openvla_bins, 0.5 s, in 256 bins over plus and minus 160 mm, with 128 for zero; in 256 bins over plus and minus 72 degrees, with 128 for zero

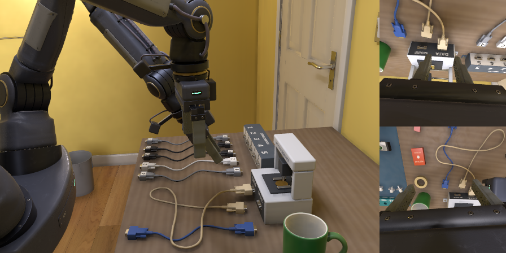R 7 23 662, 5 93 36, -17 -34 92, 110. L 66 67 843, 55 77 31, -2 -36 93, 42. Camera 1304, -5 -93 -36

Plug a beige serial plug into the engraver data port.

done
